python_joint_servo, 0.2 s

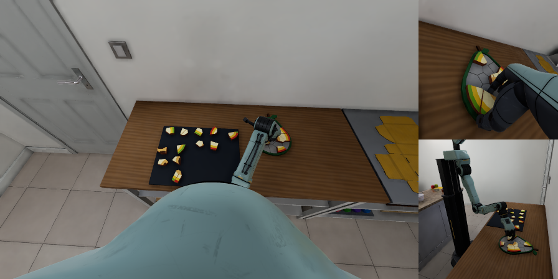R joints 23 17 99 -13 -85 22, 609 -257 880, -4 4 -100, 68 -73 -6, 37, tips 19 19 148, 19 95 150, 8 54 76, -13 52 67. Torso joints 665. Base. Camera 100 5 1632, 55 4 -83, 7 -100 0
arm.servo_j([0.406, 0.299, 1.723, -0.229, -1.479, 0.377])
arm.gripper.move(0.037)
arm.move_thumb(0.019, 0.019, 0.148)
arm.move_index(0.019, 0.095, 0.150)
arm.move_middle(0.008, 0.054, 0.076)
arm.move_ring(-0.013, 0.052, 0.067)
torso.move(0.665)
base.move(0.000, 0.000, 0.000)

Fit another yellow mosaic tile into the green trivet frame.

arm.servo_j([0.406, 0.302, 1.728, -0.229, -1.486, 0.375])
arm.gripper.move(0.041)
arm.move_thumb(0.019, 0.015, 0.148)
arm.move_index(0.019, 0.099, 0.150)
arm.move_ring(-0.013, 0.052, 0.068)
